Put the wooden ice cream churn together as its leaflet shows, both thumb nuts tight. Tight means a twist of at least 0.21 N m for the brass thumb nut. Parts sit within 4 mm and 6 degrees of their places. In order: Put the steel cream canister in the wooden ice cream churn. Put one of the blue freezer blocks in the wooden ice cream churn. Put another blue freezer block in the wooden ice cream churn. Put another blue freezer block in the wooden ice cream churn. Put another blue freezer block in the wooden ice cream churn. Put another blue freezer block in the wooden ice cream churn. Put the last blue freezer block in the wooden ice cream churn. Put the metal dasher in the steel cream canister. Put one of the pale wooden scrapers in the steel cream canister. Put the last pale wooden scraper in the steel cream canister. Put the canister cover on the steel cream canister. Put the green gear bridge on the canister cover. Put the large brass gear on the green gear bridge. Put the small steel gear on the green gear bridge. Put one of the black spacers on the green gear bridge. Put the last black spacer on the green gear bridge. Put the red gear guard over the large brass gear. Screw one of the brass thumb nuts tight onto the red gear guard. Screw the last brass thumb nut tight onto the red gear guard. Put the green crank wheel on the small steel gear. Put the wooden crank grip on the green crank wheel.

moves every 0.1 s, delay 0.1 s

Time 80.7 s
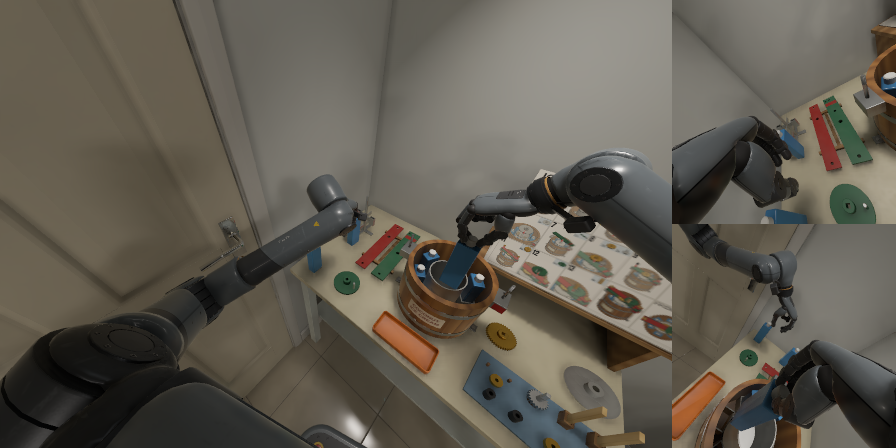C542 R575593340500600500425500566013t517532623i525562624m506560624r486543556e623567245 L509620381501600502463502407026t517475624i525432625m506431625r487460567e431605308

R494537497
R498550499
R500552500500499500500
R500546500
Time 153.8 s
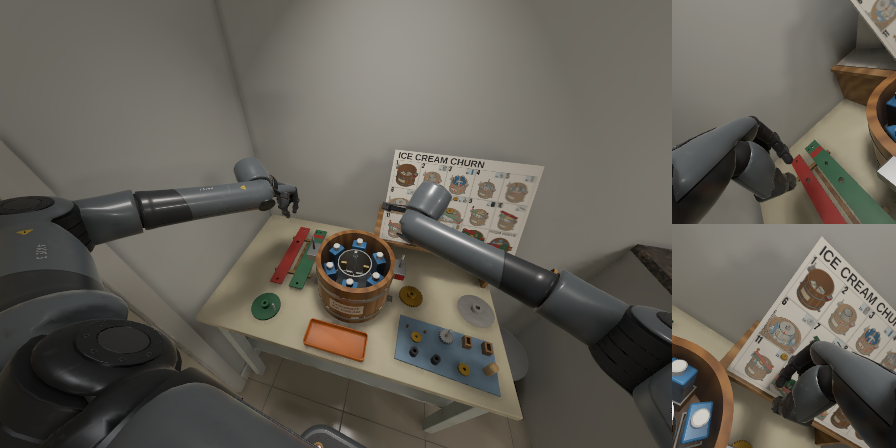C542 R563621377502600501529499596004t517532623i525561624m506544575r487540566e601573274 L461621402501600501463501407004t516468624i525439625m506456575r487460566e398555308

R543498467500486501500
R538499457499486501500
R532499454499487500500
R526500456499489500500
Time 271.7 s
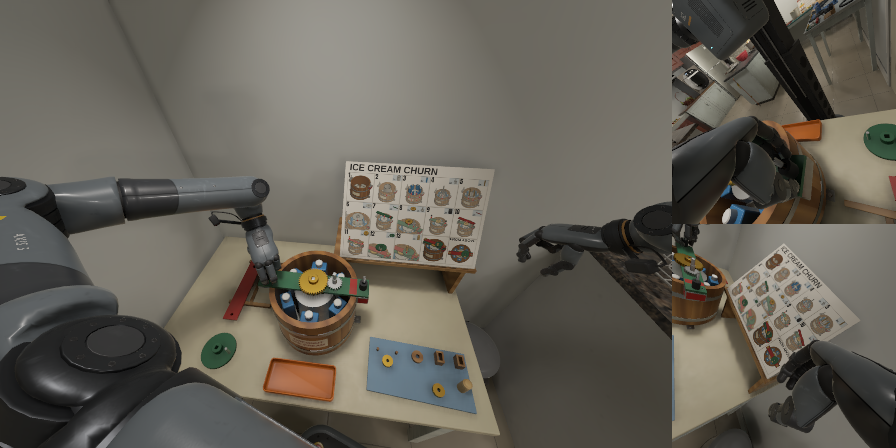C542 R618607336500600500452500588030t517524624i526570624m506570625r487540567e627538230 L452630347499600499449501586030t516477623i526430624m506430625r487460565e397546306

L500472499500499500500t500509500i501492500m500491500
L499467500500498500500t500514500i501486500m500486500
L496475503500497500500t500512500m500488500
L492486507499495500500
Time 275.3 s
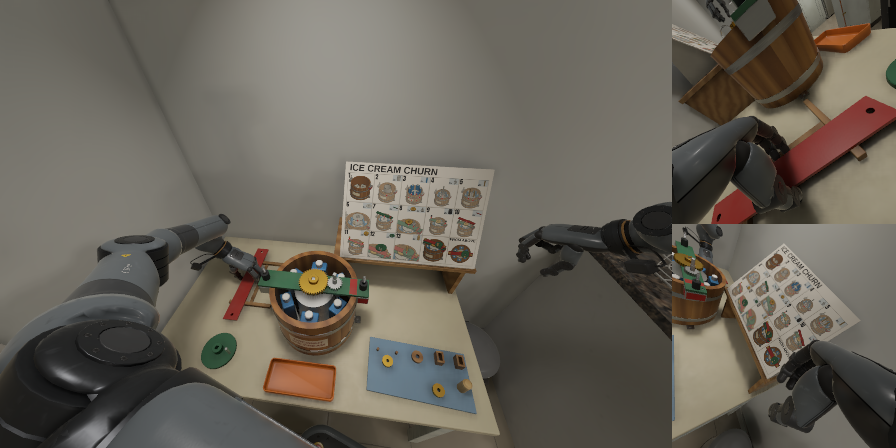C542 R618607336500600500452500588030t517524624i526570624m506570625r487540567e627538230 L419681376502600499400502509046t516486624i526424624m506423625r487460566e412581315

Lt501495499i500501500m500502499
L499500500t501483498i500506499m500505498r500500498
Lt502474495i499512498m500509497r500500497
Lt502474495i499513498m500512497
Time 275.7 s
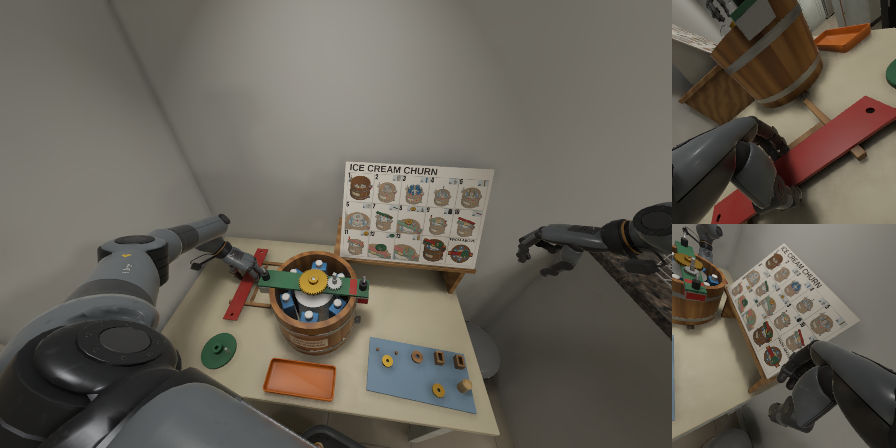C542 R618607336500600500452500588030t517524624i526570624m506570625r487540567e627538230 L419681376502600499400502509043t516483623i526424624m506423624r487460565e412581315

Lt502474494i499514497m500514496r500500497
L501498500r500500497
L500492500500501500500t503474494i499514498
L500482500i499513498m500513497r500500497
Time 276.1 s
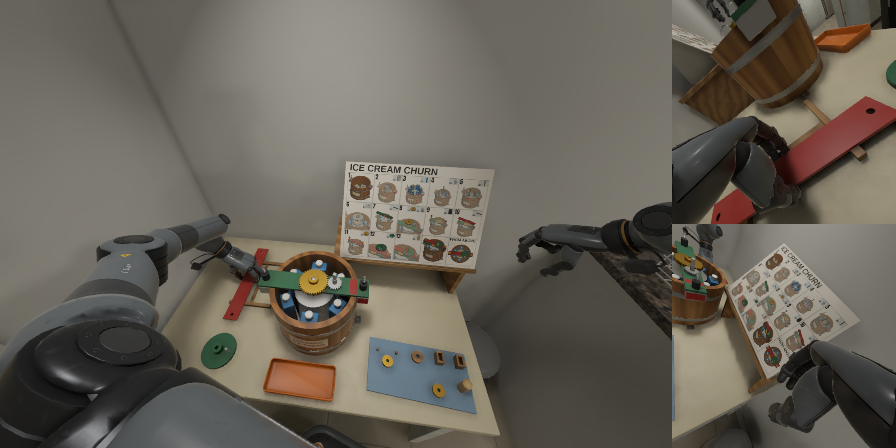C542 R618607336500600500452500588030t517524624i526570624m506570625r487540567e627538230 L419680375502600499400502510042t516483623i526425624m506424624r487460561e411580314

L500467500500503500500
L500453499500505500500e478463494
L500442499500506500500r500499498
L501437499500507500500
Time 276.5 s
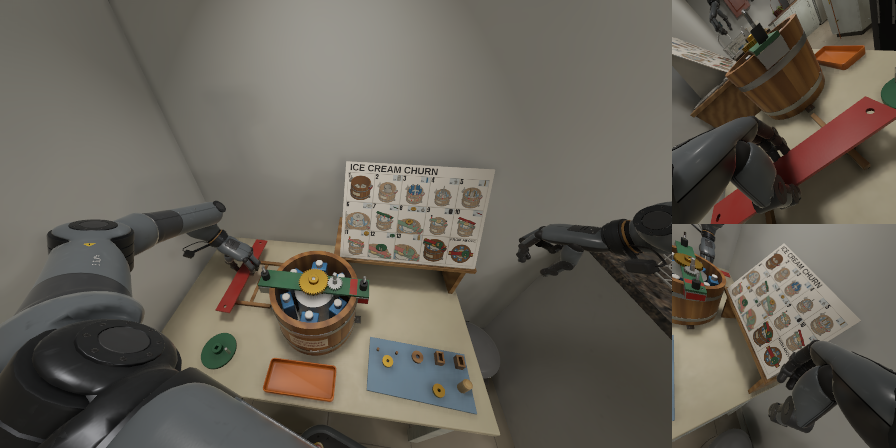C542 R618607336500600500452500588030t517524624i526570624m506570625r487540567e627538230 L419661375501600500401501516042t516483623i526425625m506424625r487459559e402565311

L504436499499509499500
L506437497499510499500m500513496r500499498
L512440495499513500500
L518445492499516500500
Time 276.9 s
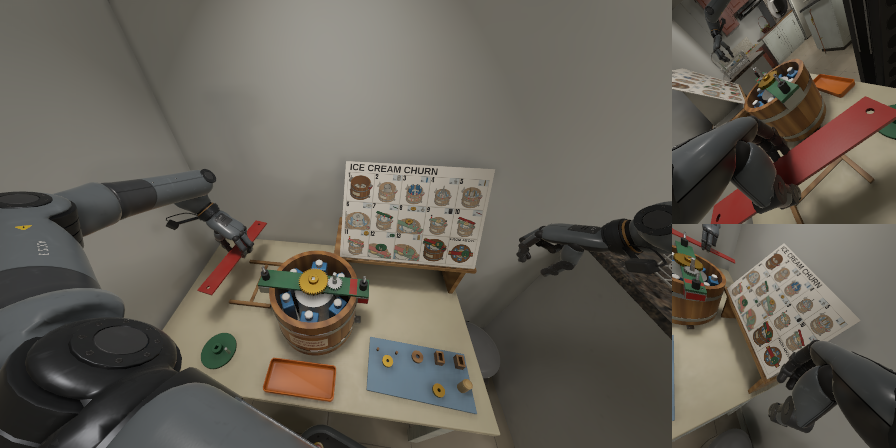C542 R618607336500600500452500588030t517524624i526570624m506570625r487540567e627538230 L421634374501600499405501532042t516483623i526425625m506424625r487458557e397550306

L526453488499519500500e500479497
L532461485499521500500
L538472482498523500500
L542483480498525500500
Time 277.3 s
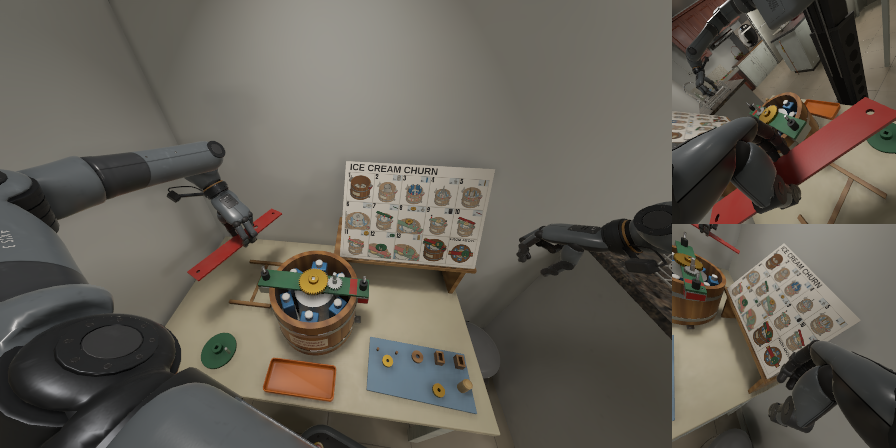C542 R618607336500600500452500588030t517524624i526570624m506570625r487540567e627538230 L434617368500600498420501560042t516483623i526425625m506424625r487458556e397543305

L544491479499525500500
L545496479499524500500
L545499478499524500500
L545499478499525499500
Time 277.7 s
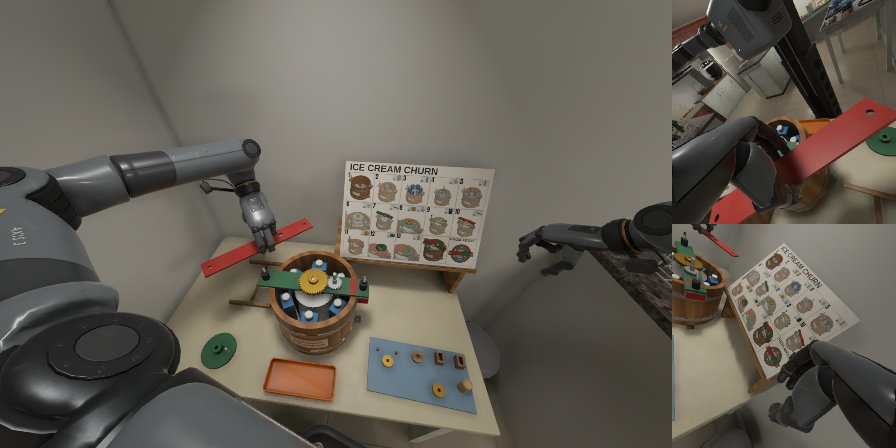C542 R618607336500600500452500588030t517524624i526570624m506570625r487540567e627538230 L454615358499600497448501585042t516483623i526425625m506424625r487458556e400546310

L545499478499525499500e517510518
L545499478499524500500e521509520
L544499478499524500500
L542500478499523500500
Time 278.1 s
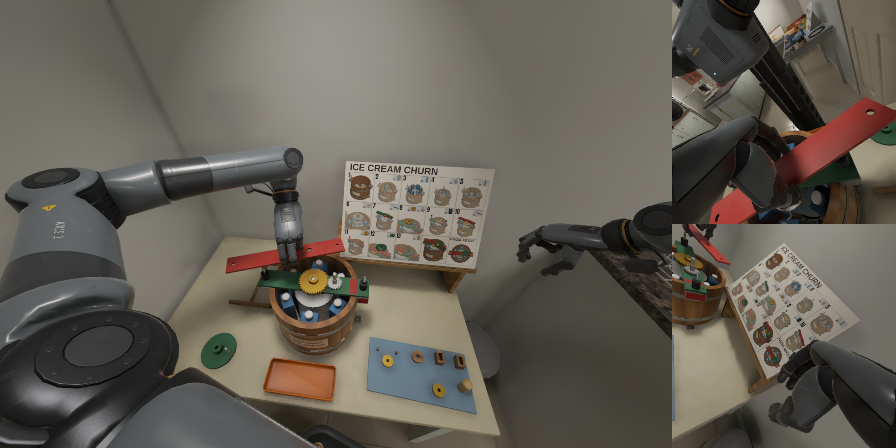C542 R618607336500600500452500588030t517524624i526570624m506570625r487540567e627538230 L474615349498600497484503599042t516483623i526425625m506424625r487458556e409551319

L535503482499519500500
L526506487500515500500
L515508492500510500500
L505510496500505500500
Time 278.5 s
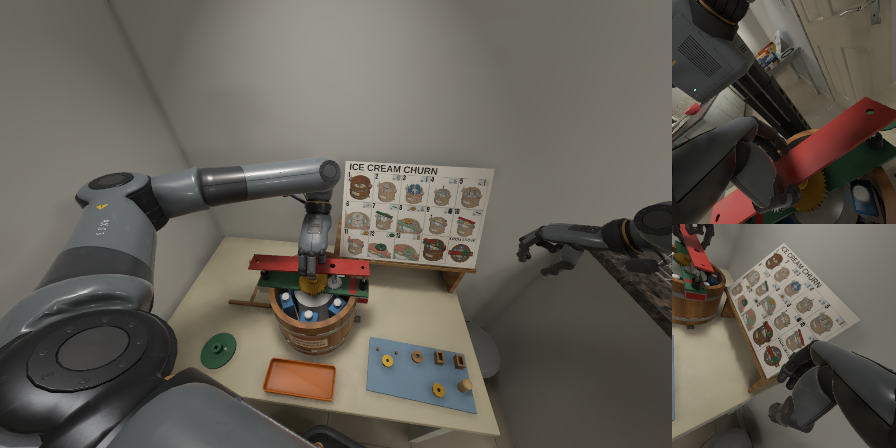C542 R618607336500600500452500588030t517524624i526570624m506570625r487540567e627538230 L485617343496600497508503600042t516483623i526425625m506424625r487458556e418557325

L501507499
hold
hold
hold
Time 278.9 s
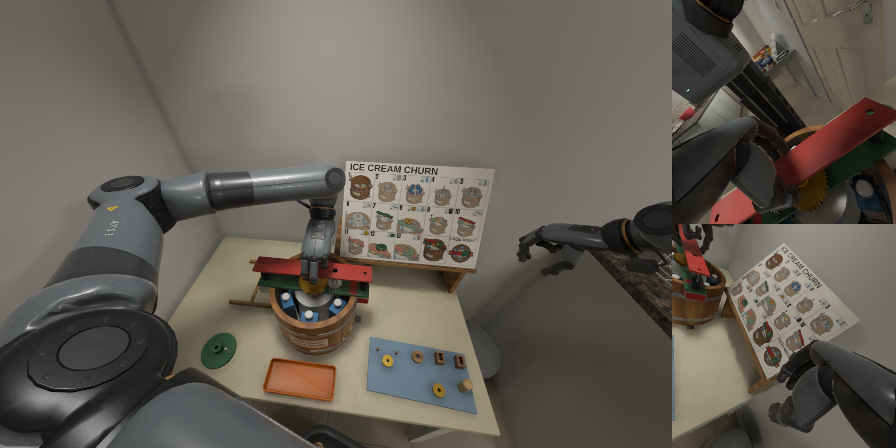C542 R618606336500600500452500588030t517524624i526570624m506570625r487540567e627538230 L486619343497600497509503600042t516483623i526425625m506424625r487458556e419558326

L499501498501501499500
L499502498502501499500
L499501499
hold
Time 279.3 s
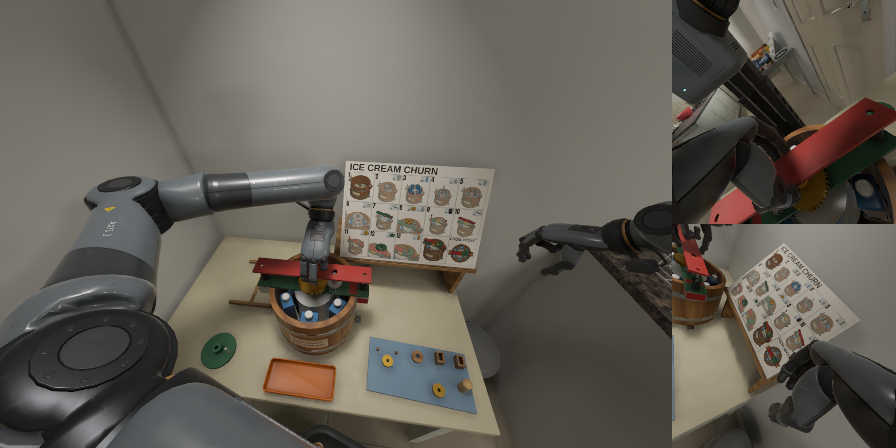C542 R618606336500600500452500588030t517524624i526570624m506570625r487540567e627538230 L486620342497600499510501600042t516483623i526425625m506424625r487458556e418558325

hold
hold
hold
L500500500501500499500
hold
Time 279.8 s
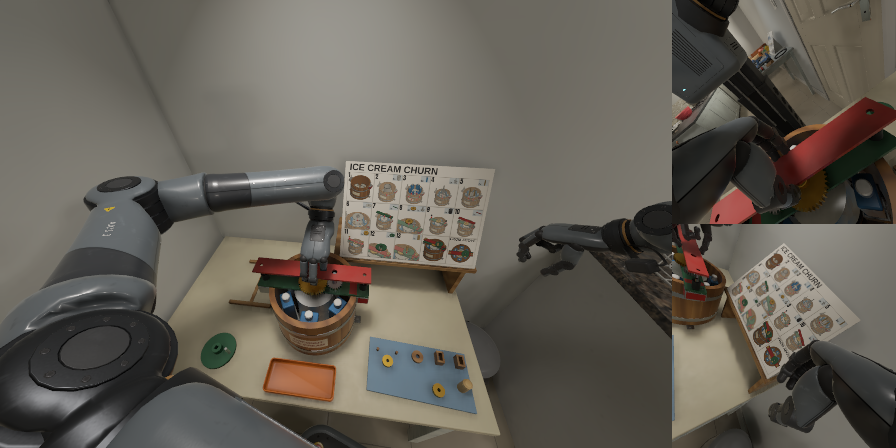C542 R618607336500600500452500588030t517524624i526570624m506570625r487540567e627538230 L486620342498600499510501600042t516483623i526425625m506424625r487458556e418558325

L500499500500500500500
hold
hold
hold
L500500499
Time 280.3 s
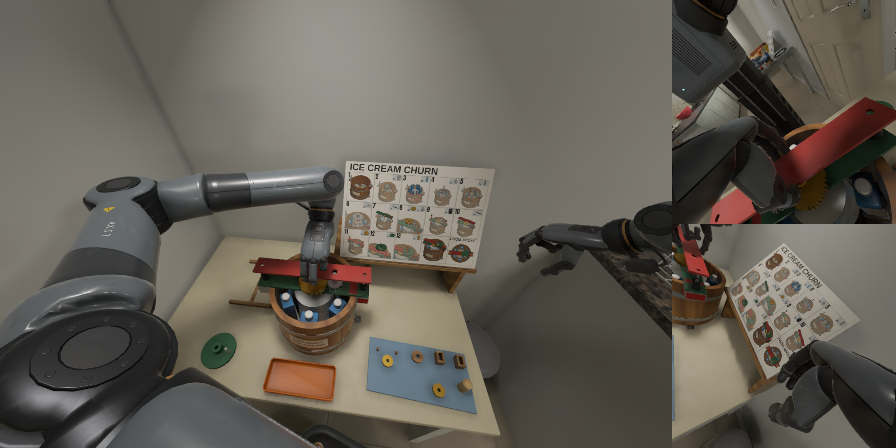C542 R618607336500600500452500588030t517524624i526570624m506570625r487540567e627538230 L486620342498600499510501600042t516483623i526425625m506424625r487458556e418558325

hold
L500502499
L500504499
L500505499
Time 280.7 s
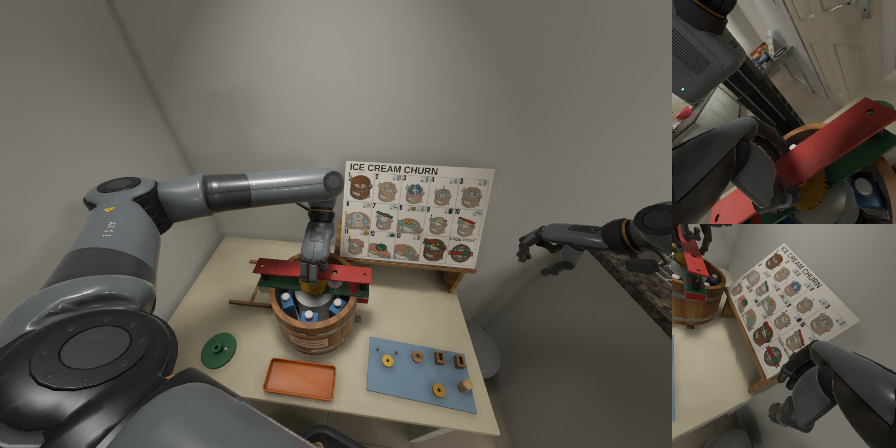C542 R618606336500600500452500588030t517524624i526570624m506570625r487540567e627538230 L486621342498600499510501600042t516483623i526425625m506424625r487458556e418559325

L500505500
L500505500
L499504499
L499504499
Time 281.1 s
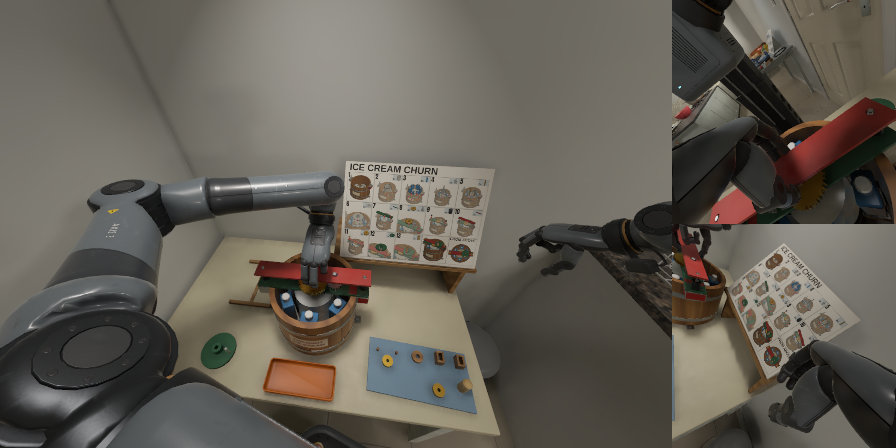C542 R618607336500600500452500588030t517524624i526570624m506570625r487540567e627538230 L486624342498600499510501600042t516483623i526425625m506424625r487458556e418560325

L499503500
L500504500
L500504500
L500505499
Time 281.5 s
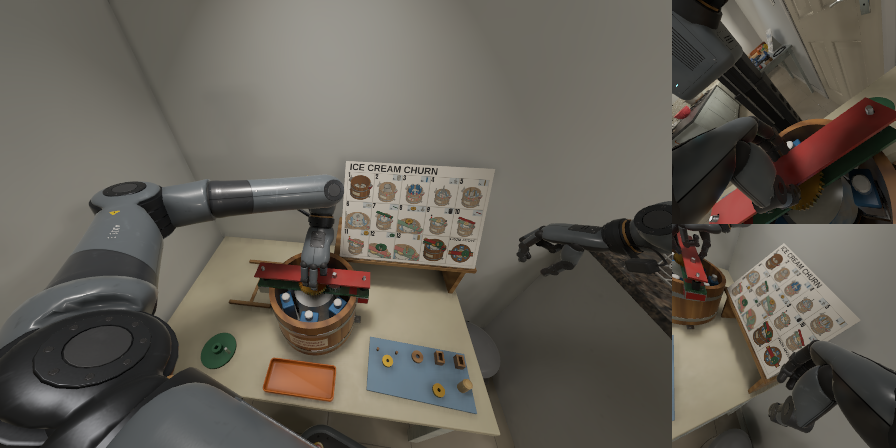C542 R618606336500600500452500588030t517524624i526570624m506570625r487540567e627538230 L486626342498600499510501600042t516483623i526425625m506424625r487458556e418561325

L500505499
L500505500e502500501
L500503500e502499501
L500499499e500501500
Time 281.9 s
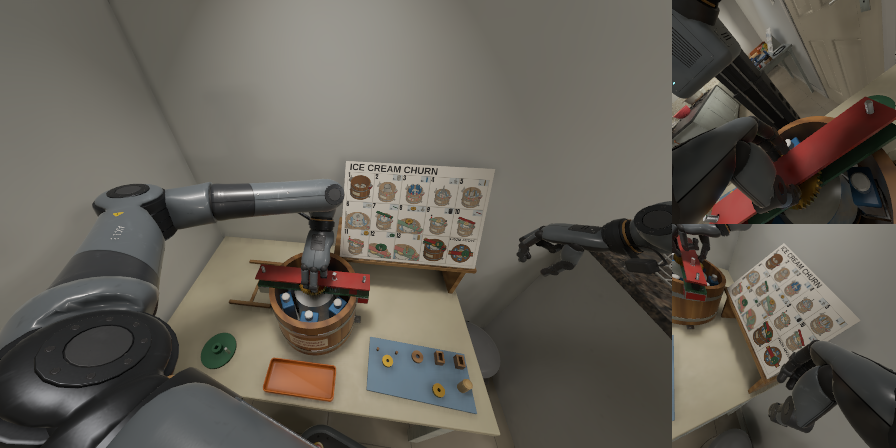C542 R618607336500600500452499588030t517524624i526570624m506570625r487540567e627538230 L486628342498600499510501600042t516483623i526425625m506424624r487458556e419561325

L500499500
hold
hold
hold
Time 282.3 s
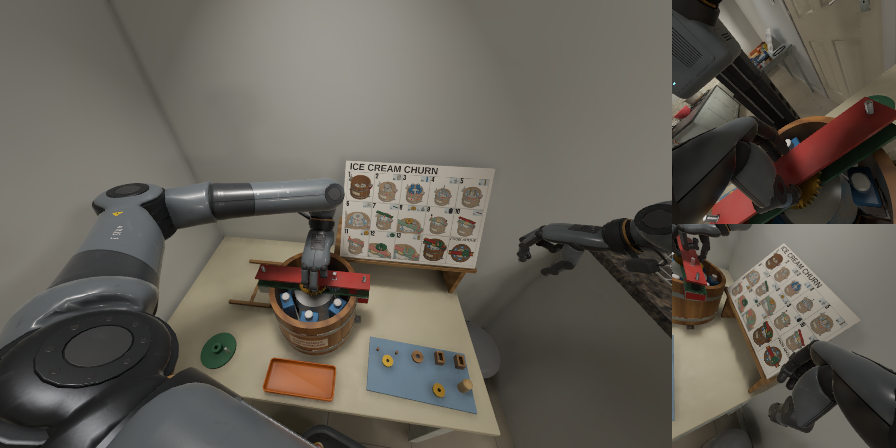C542 R618606336500600500452500588030t517524624i526570624m506570625r487540567e627538230 L486628342498600499510501600042t516483623i526425625m506424624r487458556e419561325

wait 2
L500500500t501485498i500507499m500507499
Lt500499500i500501500m500501500
Lt500501500i500499500m500499500
Lt500501500i500498500m500499500
Lt500501500i500498500m500498500
Lt500502500i500498500m500497500
Lt500506500i501494500m500493500r500501503
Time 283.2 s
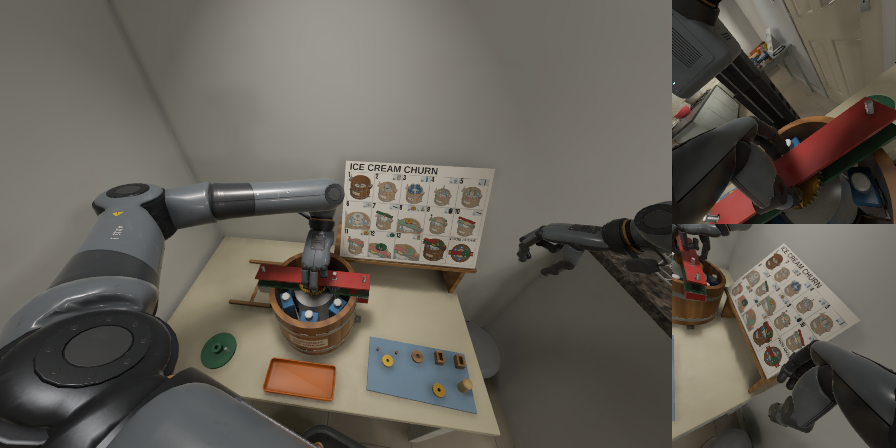C542 R618606336500600500452500588030t517524624i526570624m506570625r487540567e627538230 L486628342498600499510501600048t516486624i526422625m506421625r487458556e419561325

Lt501505500i500495500m500495500r500502506
Lt501503500r500502508
hold
R494500498500498500500t499495500i500505500m500505500 L500496499t500499500r500500504
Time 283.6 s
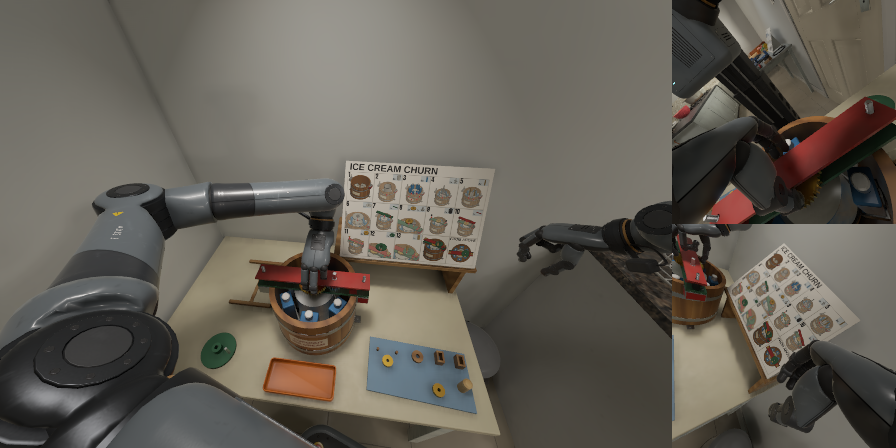C542 R618606336500600500452499588030t517524624i526570624m506570625r487540567e627538230 L486628342498600499510501600057t517490624i527417625m506417625r487460564e419561325

R482500493500495500500 L500488499r500500503
R471499489500492500500 L500483501500498500500
R465499487500490500500t500498500 L499485502500494500500
R460501485500489500500 L497489507500490500500
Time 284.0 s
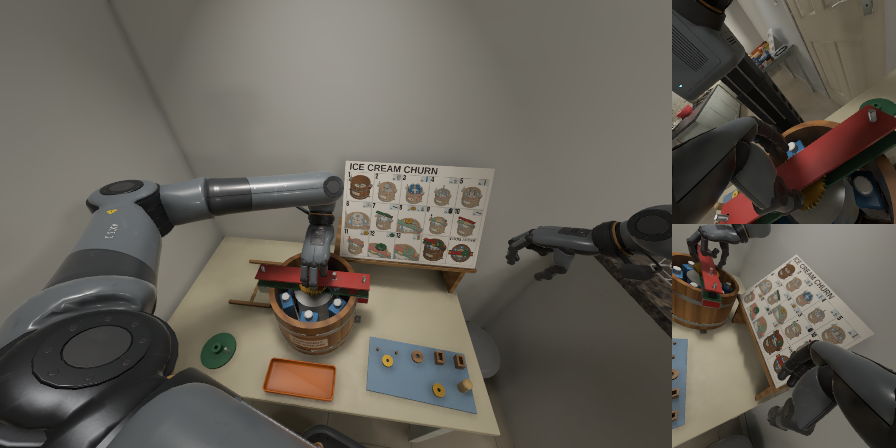C542 R607606332500600501443499582039t517519624i526574624m506575625r487540567e627537227 L486622343498600500506501600056t517490624i527417625m506417625r487460567e417559325

R452502482500486500500 L495493512500485500500
R446505481500484500500e500498499 L493496518500479500500
R445508480499483500500e499497505 L491497524500472499500
R445512480499483500500 L489497527501469499500
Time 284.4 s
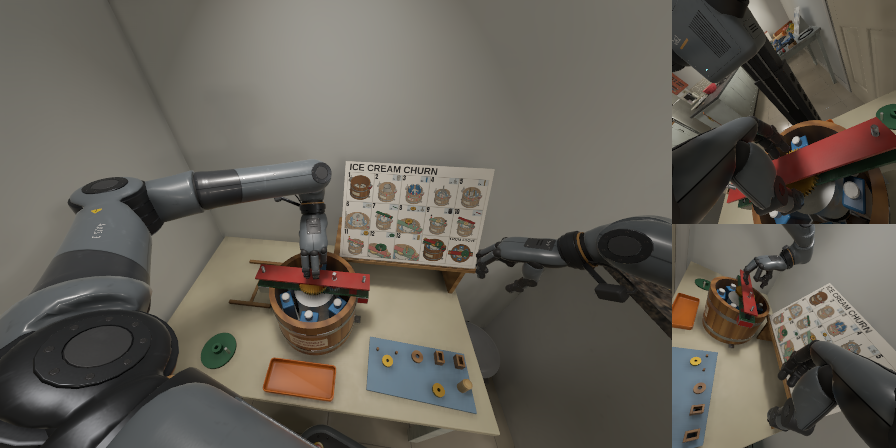C542 R585609323500600500425500566040t517519624i526575624m506575625r487540567e627536227 L483620350499600499474501596056t517490624i527417625m506417625r487460567e413556322

R446516481500483500500 L489499528501468499500
R449521481500483501500 L490499529501468499500
R452527482499483501500 L489499528500468499500e488492491
R455533483500483500500 L489499528500468499500e488492491
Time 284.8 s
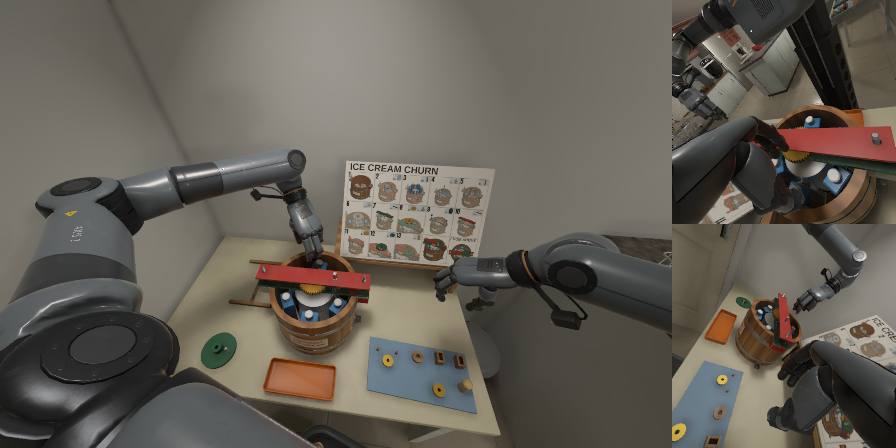C542 R562618315500600500411500545040t517519624i526575624m506575625r487540567e627540234 L478619363500600499431501572056t517490624i527417625m506417625r487460567e408554319

R458538485500483500500 L489500529501467499500e489491491
R463544486500484500500 L488501529501467500500
R469549488500485500500 L488500528501468500500
R475554490500486500500e489531529 L489500527501468499500
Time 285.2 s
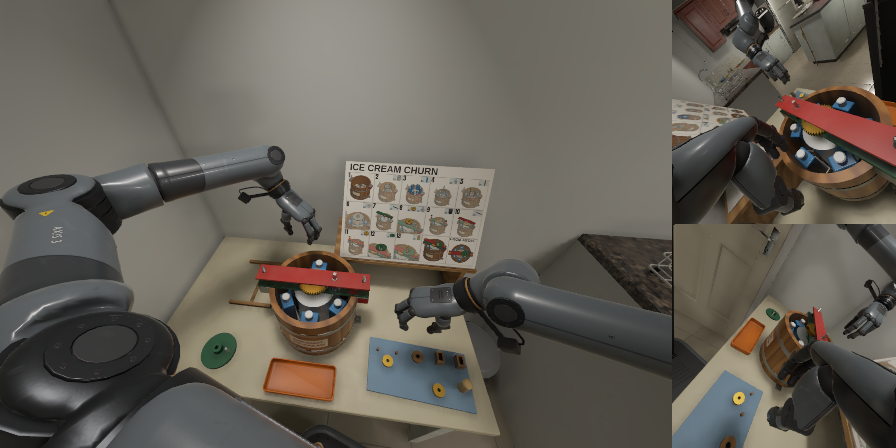C542 R546637308500600500402501521040t517519624i526575624m506575625r487540567e624551247 L473619375501600499405501530056t517490624i527417625m506417625r487460567e404551315

R481557493500488501500e487533526 L490499528501468499500
R487558495501489500500e486535521 L489500528501468499500
R492556496501491500500e485534517 L489500528501468499500
R495547498500493500500 L489500527501468500500
